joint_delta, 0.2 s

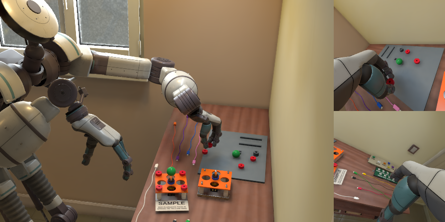R joints 83 65 -30 126 -113 98 -135, 618 -331 319, 0 0 -100, 100 0 0, 119, tips 21 -14 152, 30 130 154, 6 130 155. L joints 95 45 -72 105 43 -115 113, 743 272 100, 0 0 -100, -41 -91 0, 15, tips 22 -40 153, 33 -76 155, 9 -73 154. Torso joints 465. Base. Camera 1216 -1279 1059, -35 82 -45, 92 40 1

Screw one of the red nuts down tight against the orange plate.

R498502501499501497499500 L588458394459590493624486t502489497i499508498m500503499 B500500500
